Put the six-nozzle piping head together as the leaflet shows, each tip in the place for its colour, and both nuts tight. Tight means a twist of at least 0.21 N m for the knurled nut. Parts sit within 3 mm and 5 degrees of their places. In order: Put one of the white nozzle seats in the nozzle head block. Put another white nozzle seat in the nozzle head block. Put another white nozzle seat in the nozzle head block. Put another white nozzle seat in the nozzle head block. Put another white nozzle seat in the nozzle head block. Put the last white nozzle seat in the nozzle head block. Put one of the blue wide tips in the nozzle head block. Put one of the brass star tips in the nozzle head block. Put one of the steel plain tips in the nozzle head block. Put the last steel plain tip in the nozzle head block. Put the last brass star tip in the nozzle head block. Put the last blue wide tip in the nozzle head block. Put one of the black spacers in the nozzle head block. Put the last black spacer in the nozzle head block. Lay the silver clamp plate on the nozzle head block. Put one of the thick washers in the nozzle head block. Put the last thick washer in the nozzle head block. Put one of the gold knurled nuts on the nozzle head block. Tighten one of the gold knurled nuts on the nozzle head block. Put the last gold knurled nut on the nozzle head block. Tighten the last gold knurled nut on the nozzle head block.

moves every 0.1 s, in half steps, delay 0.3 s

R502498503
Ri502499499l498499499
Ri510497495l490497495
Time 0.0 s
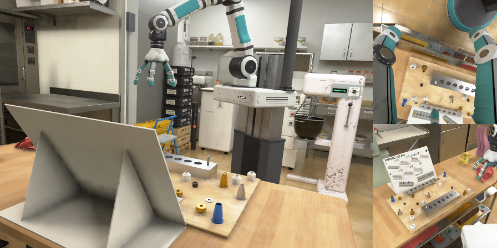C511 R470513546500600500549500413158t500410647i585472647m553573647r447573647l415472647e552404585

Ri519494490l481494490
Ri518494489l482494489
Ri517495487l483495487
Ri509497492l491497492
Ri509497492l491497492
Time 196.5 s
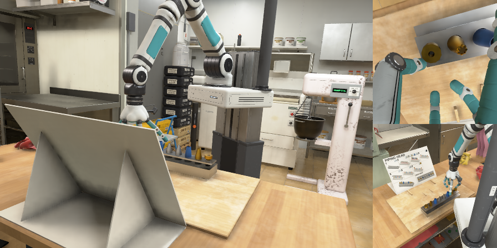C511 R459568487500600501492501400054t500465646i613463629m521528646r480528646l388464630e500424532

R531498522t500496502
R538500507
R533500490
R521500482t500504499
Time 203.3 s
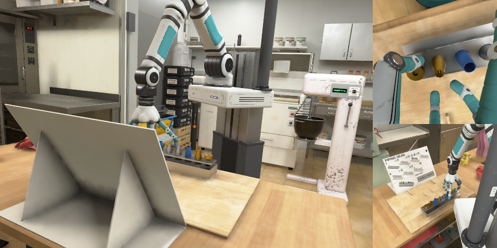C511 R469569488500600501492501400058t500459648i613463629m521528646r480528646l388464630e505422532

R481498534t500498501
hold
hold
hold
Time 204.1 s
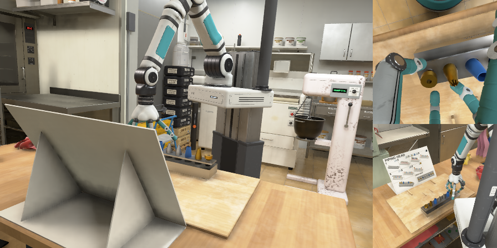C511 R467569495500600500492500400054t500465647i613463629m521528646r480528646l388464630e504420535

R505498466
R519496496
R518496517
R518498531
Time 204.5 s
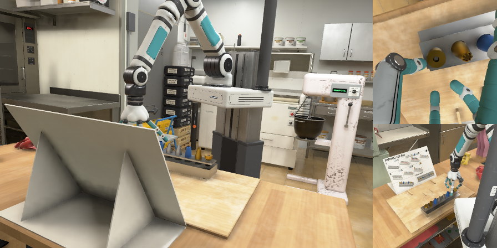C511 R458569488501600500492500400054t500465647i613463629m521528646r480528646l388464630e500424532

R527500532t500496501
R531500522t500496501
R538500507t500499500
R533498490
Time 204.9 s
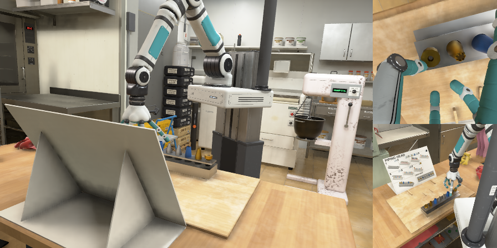C511 R460569489500600500493500400053t500468646i613463629m521528646r480528646l388464630e501423533

R521498482t500504499
R513498478t500506499
R513498490t500507498
R514498512t500508498
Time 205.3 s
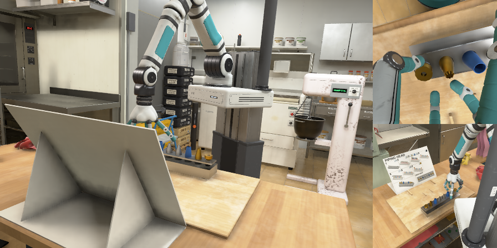C511 R467569491500600500493500400058t500459648i613463629m521528646r480528646l388464630e504421533

R499498536t500507498
R476498548t500501500
R452498529t500498500
R442500499t500497501
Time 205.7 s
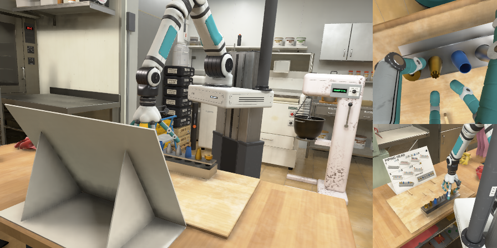C511 R470569489500600500492500400054t500465646i613463629m521528646r480528646l388464630e506421532

R455500466
R480498450
R506498468
R520498497
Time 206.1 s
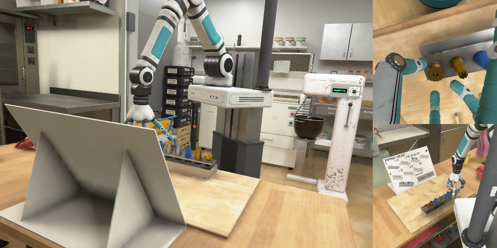C511 R461569494500600500492500400054t500465646i613463629m521528646r480528646l388464630e501422535

R518496517
R517498530
R526498531
R531498522
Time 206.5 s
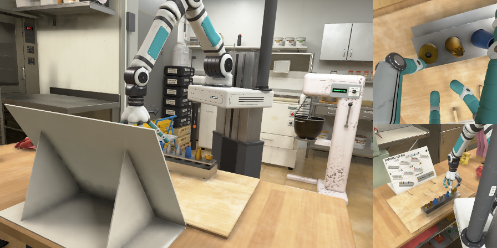C511 R459569486500600500493500400054t500465647i613463629m521528646r480528646l388464630e501424532

R535500506t500499500
R531500492t500502499
R520498480t500504499
R512498476t500506498
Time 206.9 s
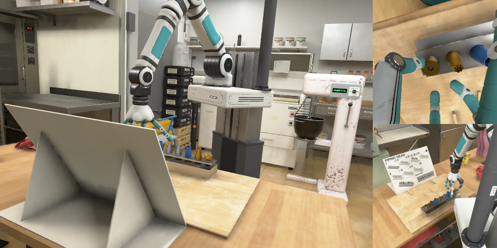C511 R463569491500600500493500400056t500462647i613463629m521528646r480528646l388464630e502422534

R513498490t500507498
R514498512t500508498
R498498537t500506499
R476498548t500501500
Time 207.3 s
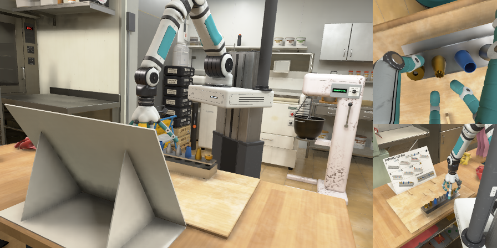C511 R469569488500600501492501400058t500459648i613463629m521528646r480528646l388464630e505422532

R452498529t500498500
R442500499t500497500
R455500466t500498500
R480498450
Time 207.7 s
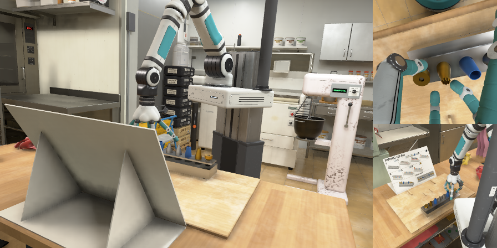C511 R467569494500600500492500400053t500467646i613463629m521528646r480528646l388464630e504420535

R506496468
R519498496
R518496517
R517498530t500500501
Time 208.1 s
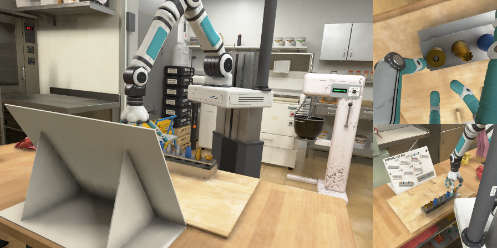C511 R458569488501600500492500400055t500464646i613463629m521528646r480528646l388464630e500425532

R526500531
R534500522t500497502
R542500509t500498501
R534500492
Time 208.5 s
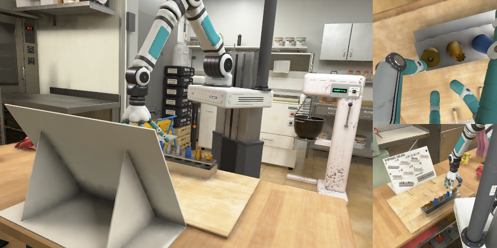C511 R460569489500600500493500400053t500467645i613463629m521528646r480528646l388464630e501423533

R520500480t500504499
R512498476t500506498
R513498490t500507498
R514498512t500508497
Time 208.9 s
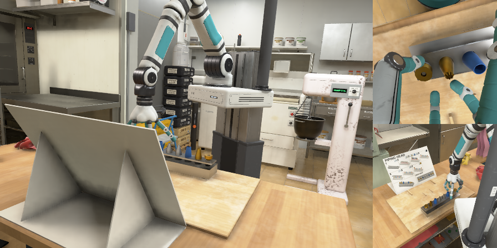C511 R467569491500600500493500400058t500460648i613463629m521528646r480528646l388464630e504421533

R498498537t500506498
R480498550t500501500
R481498534t500498501
hold
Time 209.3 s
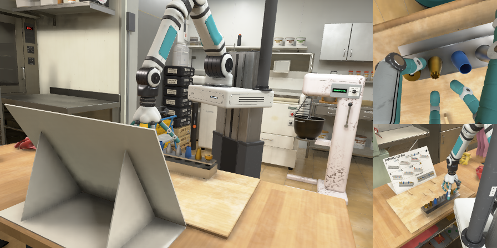C511 R470569489500600500492500400054t500465646i613463629m521528646r480528646l388464630e505421532

R501498502
hold
R497498502
R470498497
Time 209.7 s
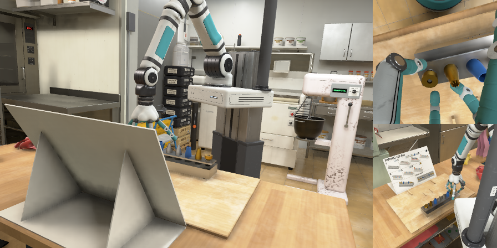C511 R467569495500600500492500400054t500465646i613463629m521528646r480528646l388464630e503420535

R449500488
R458500467
R481498452
R505496466
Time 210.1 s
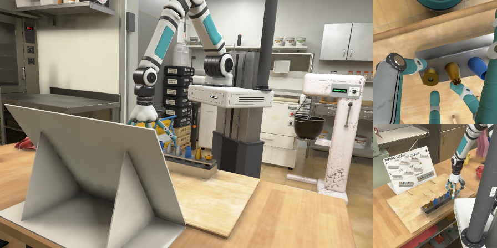C511 R464569495500600500492500400054t500465646i613463629m521528646r480528646l388464630e502421535

R519498496
R518498517
R517500530
R524500532t500496501
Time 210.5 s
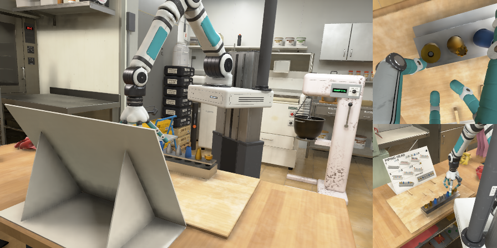C511 R459569486500600501492501400054t500465646i613463629m521528646r480528646l388464630e500425531

R532500523
R542500513t500494501
R540498500
R530498500t500503499
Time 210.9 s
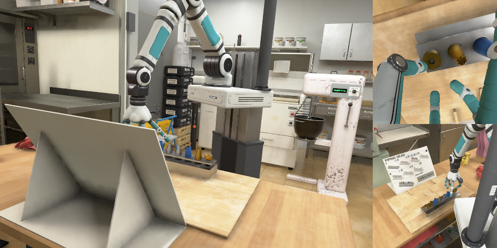C511 R460569490499600499494499400052t500468646i613463629m521528646r480528646l388464630e501423533

R520500510t500504499
R501500522t500503500
R486498528
R487498520
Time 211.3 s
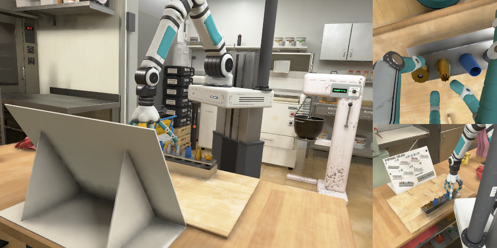C511 R468569491500600500493500400057t500461647i613463629m521528646r480528646l388464630e505421533

hold
R501498504
hold
hold
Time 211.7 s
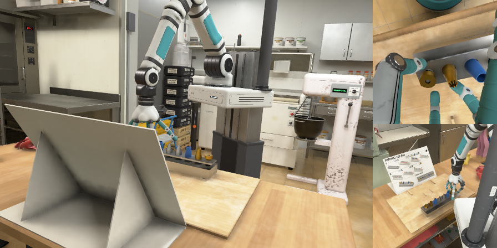C511 R467569495500600500492500400055t500464647i613463629m521528646r480528646l388464630e504420535

hold
R496498505501500492500t500504500m498498501r502498501l499500499
R490496507504500485500t500505500m496495501r502496501
R488498507504500482500t500506500m497496500r503496500
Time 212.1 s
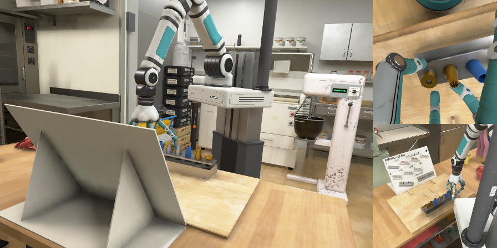C511 R467569495500600500492500400055t500464647i613463629m521528646r480528646l388464630e504420535

R489500508503500480500t500506500m496495500r504495500
R495500506504500479500t500505500m496495500r504495500
R497498502504500482500t500505500r504495500
R498500501503500490500t500505500m496495500r504495500
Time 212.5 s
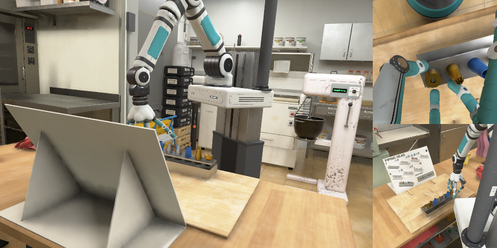C511 R465569496511599503493504400045t500470647i613463629m518525647r482525647l389464631e500422535

Rt500505500m496495500r504495500
Rt500505499m496495499r504495499
Rt500505500m496495499r504494499
Rt500501500m497495500r501498500
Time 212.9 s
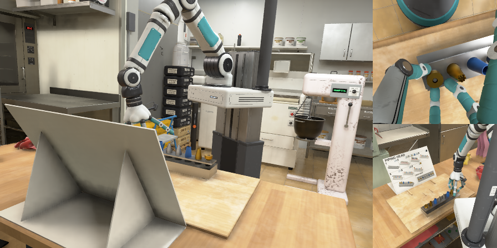C511 R465569496522597506493507401031t500477647i613463629m514519647r487519647l389464631e496426534

Rt500504498m498496498r503495498
Rt500515491i496501504m492489492r508488492l501500501
Rt500520488i494502505m490486489r511485489l504501504
R501498504t500518489i494502505l507502506
Ri494502505m490487491l507502506
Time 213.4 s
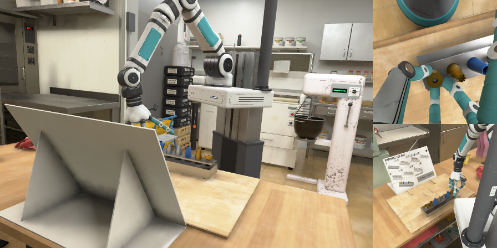C511 R465569496521598505493507401023t500480647i613463629m511515647r489516648l389464631e496426534

Ri494502505l506502505
R501498504500502500500t500520488i494502504m489486489r512485489l505502503
R501498504500516500500t500518489i494502504m490486490r511486490
R501498504499532498500t500520487i494502504m488485488r513484488
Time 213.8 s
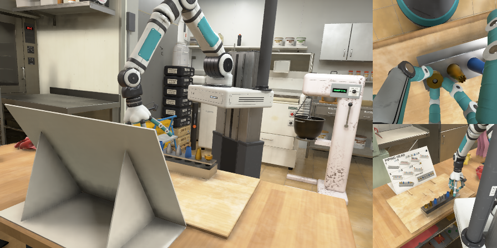C511 R465570496521598505493507401021t500481646i605466635m511515646r489515647l396466637e496426534

R499498506499540498500t500519488i493502504m488486489r511484489l499499499
R501496504500540500500t500516491i493502504m488488491r508486491l497499498
R501496504500538500500t500518489i495502503m485486488r508483489
R501496504500538500500t500521487i495502502m484485487r510481488
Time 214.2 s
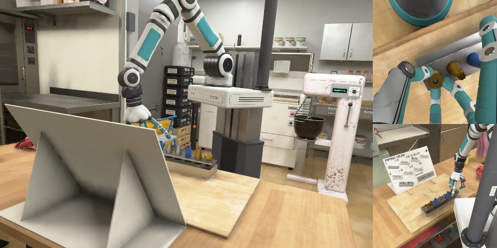C511 R464570497522597501477507403021t500482645i598468641m512514646r491516646l404469642e495426535

R501496504500536500500t500523485m482483485r511479486
R501496504500536500500
R501496504500534500500r510479486
R501496504500534500500m481483485
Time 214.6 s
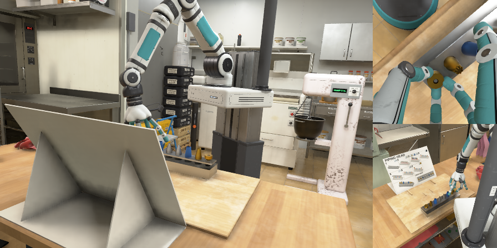C511 R464570497522597495450507414021t500482645i590471645m513514646r492516646l403469642e495425537

R501496504500534500500
R501496504500532500500
R500496503500532500500t501522486m478485484r507477486
R501496504500532500500
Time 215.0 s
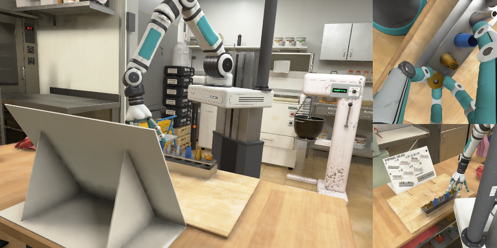C511 R465570497520597490430507429021t500483645i591469644m514513646r493517646l403468642e495423539

R501496504500530500500t501522486m477486484
R501498504500530500500
R501496504498530501500
R501496504500526500500t501522486m476486483r506477486
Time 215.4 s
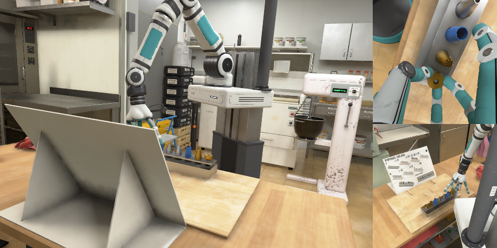C511 R465570497517598486415507447021t500483645i590471644m515513647r493517646l403468642e496422540

R500496503499516498500t501522486m475486483
Rt502522486
R500496503500502500500t502522486
Rt502522486m474487483r505477487
